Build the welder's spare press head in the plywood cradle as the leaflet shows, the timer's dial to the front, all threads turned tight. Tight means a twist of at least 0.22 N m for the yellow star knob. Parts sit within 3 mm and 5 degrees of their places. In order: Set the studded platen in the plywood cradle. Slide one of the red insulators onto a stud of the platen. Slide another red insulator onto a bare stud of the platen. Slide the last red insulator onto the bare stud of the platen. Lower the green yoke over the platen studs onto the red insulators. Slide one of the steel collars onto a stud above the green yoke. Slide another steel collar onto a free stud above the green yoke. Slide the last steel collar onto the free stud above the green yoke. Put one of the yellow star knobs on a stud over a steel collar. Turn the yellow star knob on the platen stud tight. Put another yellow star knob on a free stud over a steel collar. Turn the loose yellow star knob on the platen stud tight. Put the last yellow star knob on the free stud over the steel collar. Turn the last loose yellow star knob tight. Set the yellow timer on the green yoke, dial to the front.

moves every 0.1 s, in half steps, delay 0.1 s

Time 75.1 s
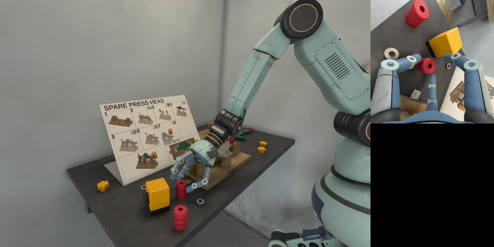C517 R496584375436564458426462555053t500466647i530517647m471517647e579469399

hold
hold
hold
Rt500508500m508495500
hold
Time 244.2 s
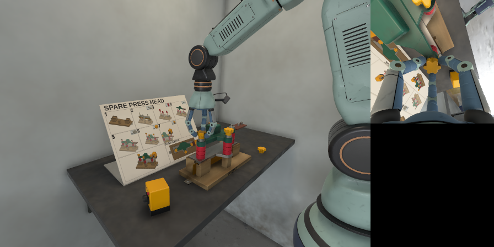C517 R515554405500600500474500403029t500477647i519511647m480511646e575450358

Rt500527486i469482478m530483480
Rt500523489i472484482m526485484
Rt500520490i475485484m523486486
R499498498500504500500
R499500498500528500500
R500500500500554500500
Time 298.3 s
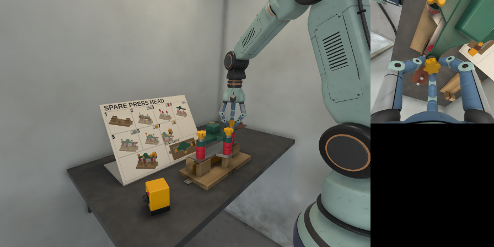C517 R551554442500600500446500584029t500477646i518513646m481511646e577451369

R500498500500610500500i471478478
R497500500502610499500
R497500500502608499500
R497498500500608500500
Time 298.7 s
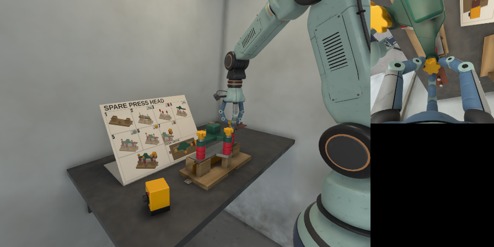C517 R551554442500600500525500597029t500477646i518513646m481511646e577452369

R497498500500608500500
R497500500502610499500t500529484i471477477m532480476
R497498500502610499500
R497498500500610500500
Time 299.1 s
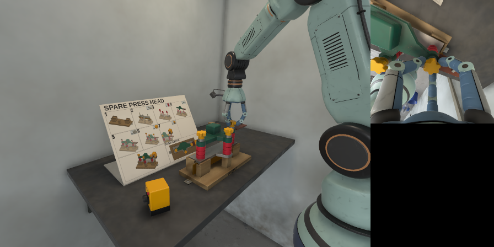C517 R551554442500600500587500550029t500477646i519512646m482513646e577451369

R497500503500606500500m529477476
R497498503502588499500i467481477m527475477
R497498505502566499500i464483477m524473478
R497498503500534500500i463487477m522470478
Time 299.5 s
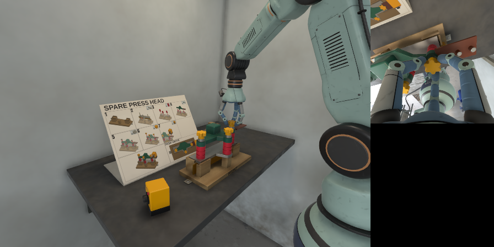C517 R551554442500600500598500483030t500477646i523506645m488518645e577451369

R497498500500512500500i464490478m522467477
Ri465492479m522466477
Rm521465476
Rt500522489i473490485m519472482
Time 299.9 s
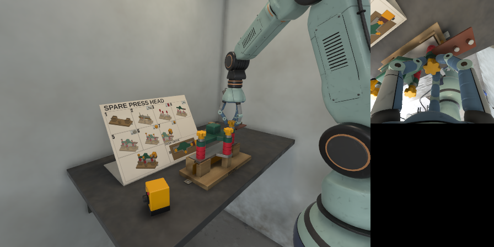C517 R551554443500600500596500473029t500478646i521505645m487519645e577451369

Rt500508497i490498496m508492496
Rt500499500i501500500m500501500
Rt500497500i502501500m498501500
Rt500495500i503502500m496501500
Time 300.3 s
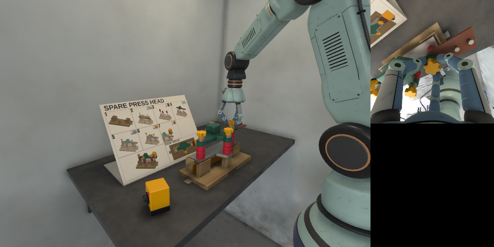C517 R551554442500600500596500473033t500477646i524506646m486521646e577451369

Rt500482500i512511500m481503500
Rt500477500i522518499m470508499
Ri516515500m477504500
Rt500492500i508509500m488501500
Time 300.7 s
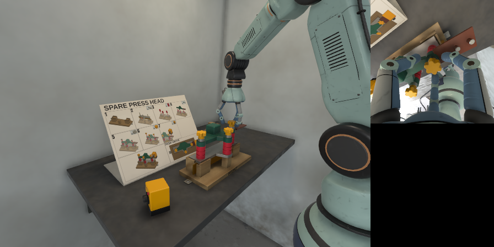C517 R551554442500600500596500473071t500457647i539519646m465525646e577451369

Ri500503501m497498501
hold
hold
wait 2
R500496500
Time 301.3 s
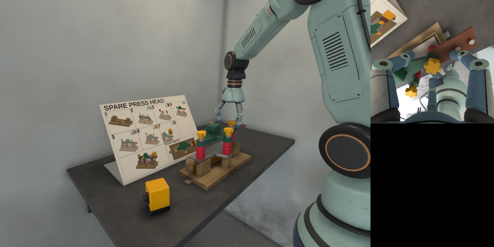C517 R551554442500600500596500473080t500452647i541524647m458524647e577451369

R500480500
R497464497500494500500
R487460485500470500500
R476464471500446500500
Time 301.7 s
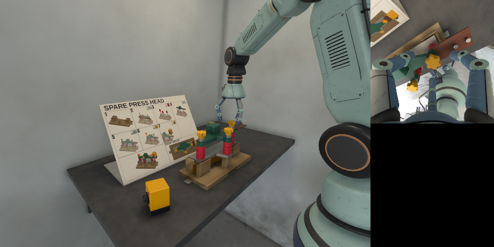C517 R550548441500600500598500482080t500452647i541524647m458524647e578450366

R468478461500430500500
R464494457498422501500
R463500458498420501500
R464500457500420500500
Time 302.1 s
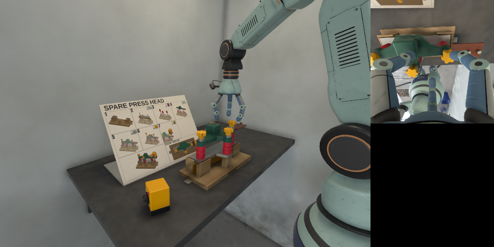C517 R542545432500600500593500537080t500452647i541524647m458524647e579449360

R466500458500420500500
R466500458497420500500
R463500458497422500500
R463500458498422501500
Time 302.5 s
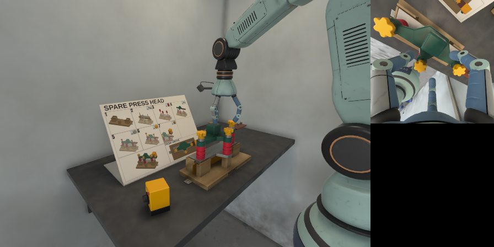C517 R534545423500600500555499584080t500452647i541524647m458524647e580448357

R464500457498420501500
R466500458498420501500
R464500457498418501500
R463500458498418501500
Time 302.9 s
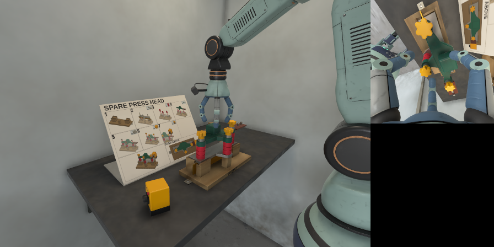C517 R527545413500600500497500600080t500452647i541524647m458524647e581448355

R464500460498420501500
R464502460498420501500
R466502458500420500500
R466502458500420500500
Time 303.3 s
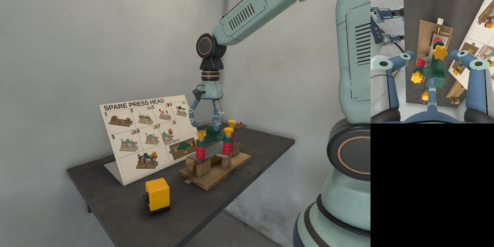C517 R519545404500600501441500580080t500452647i541524647m458524647e581448354

R464502460498420501500
R465504461498420501500
R465506461498420501500
R468506461497420500500
